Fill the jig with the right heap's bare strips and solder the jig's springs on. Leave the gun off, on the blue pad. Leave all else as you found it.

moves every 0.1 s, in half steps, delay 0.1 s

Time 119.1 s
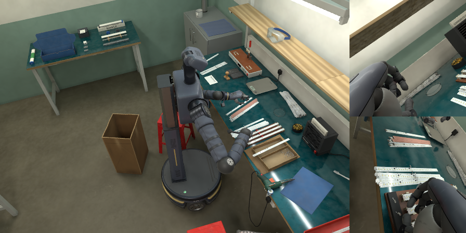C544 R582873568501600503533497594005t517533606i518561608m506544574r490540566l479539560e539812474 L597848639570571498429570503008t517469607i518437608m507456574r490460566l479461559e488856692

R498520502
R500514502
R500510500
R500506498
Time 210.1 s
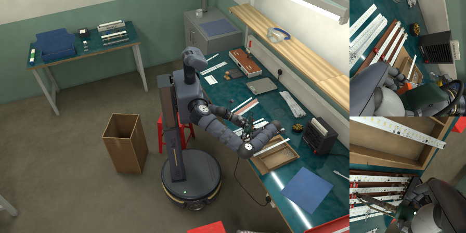C544 R597857572465543583456571445025t516527624i523566625m506568625r490543556l478542550e568805492 L592843575555492417432438461032t516486625i515421626m506455563r490457556l478458551e503864661

hold
hold
Rt504536485
hold
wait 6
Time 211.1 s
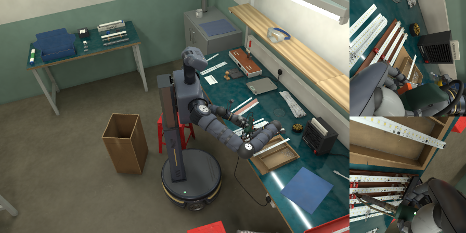C544 R598857572465543583456571445025t516527624i523566625m506568625r490543556l478542550e568805492 L592843575555492417432438461032t516486625i515421626m506455563r490457556l478458551e503864661

hold
R500492500 L500496502
R500486500 L500490502
R498480500 L500482500
R495474497 L497478497
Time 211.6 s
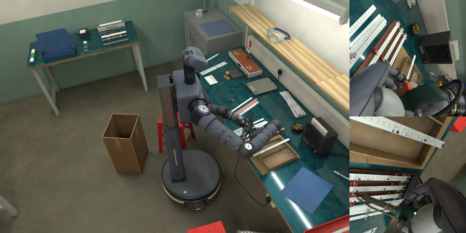C544 R598856572465543583456571445025t516527624i523566625m506568625r490543556l478542550e568805492 L592841575555492417432438461032t516486625i515421626m506455563r490457556l478458551e503864661

R491470496 L491474496e508500492
R489470495 L489472495e508500492
R493478496 L492482498e506500493
L498494500
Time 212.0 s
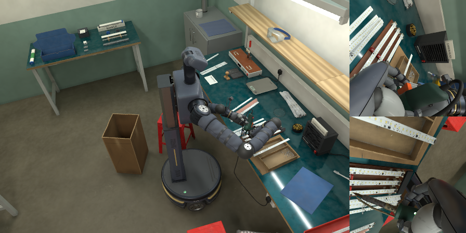C544 R596850571465543583456571445025t516527624i523566625m506568625r490543556l478542550e567803490 L591836574555492417432438461032t516486625i515421626m506455563r490457556l478458551e505864659

hold
hold
hold
hold
